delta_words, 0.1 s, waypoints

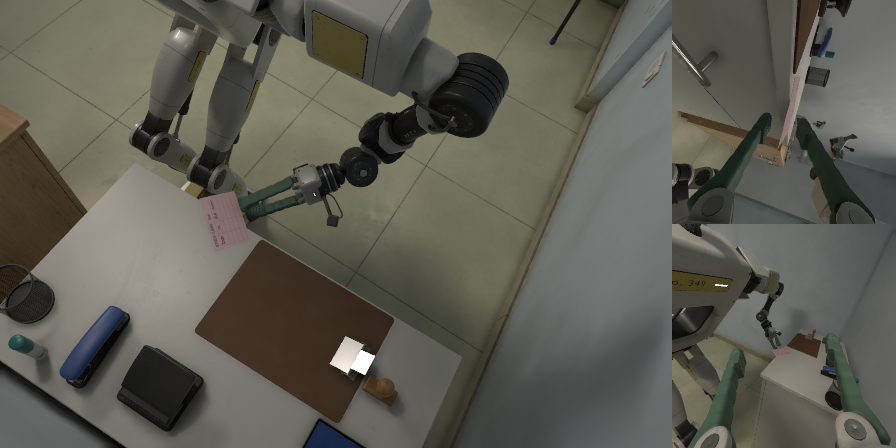R -600 648 570, 99 7 -15, -11 -37 -92, 124. L -76 959 482, -91 23 -34, -21 -97 -8, 40. Camera 961, 10 90 43, 99 -11 0

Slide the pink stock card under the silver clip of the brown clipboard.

R away 1 tipaway 0 L left 24 down 1 near 9 ccw 1
